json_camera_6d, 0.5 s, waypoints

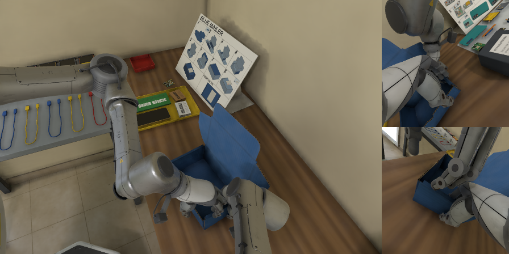R 114 266 807, 1 68 74, -48 -65 59, 4, tips 17 39 134, 25 59 135, 7 60 135, -11 62 130. L 29 239 710, 0 68 74, -99 11 -9, 59, tips 13 -14 134, 25 -88 135, 6 -89 135, -12 -89 131. Base. Camera 795, -1 -68 -74
{"right": {"position": [0.114, 0.266, 0.807], "rotation": [-0.877, 0.357, -0.321, -0.480, -0.645, 0.595], "gripper": 0.004, "thumb": [0.017, 0.039, 0.134], "index": [0.025, 0.059, 0.135], "middle": [0.007, 0.060, 0.135], "ring": [-0.011, 0.062, 0.130]}, "left": {"position": [0.029, 0.239, 0.710], "rotation": [0.142, 0.729, -0.670, -0.990, 0.108, -0.093], "gripper": 0.059, "thumb": [0.013, -0.014, 0.134], "index": [0.025, -0.088, 0.135], "middle": [0.006, -0.089, 0.135], "ring": [-0.012, -0.089, 0.131]}, "base": [0.000, 0.000, 0.000]}

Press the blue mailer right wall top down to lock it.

{"right": {"position": [0.112, 0.264, 0.806], "rotation": [-0.878, 0.357, -0.320, -0.479, -0.644, 0.596], "gripper": 0.000, "thumb": [0.015, 0.058, 0.127], "index": [0.022, 0.047, 0.130], "middle": [0.007, 0.054, 0.132], "ring": [-0.011, 0.060, 0.129]}, "left": {"position": [0.027, 0.239, 0.714], "rotation": [0.125, 0.731, -0.671, -0.992, 0.094, -0.082], "gripper": 0.059, "thumb": [0.012, -0.014, 0.134], "index": [0.025, -0.089, 0.135], "middle": [0.006, -0.089, 0.135], "ring": [-0.011, -0.089, 0.131]}, "base": [0.000, 0.000, 0.000]}
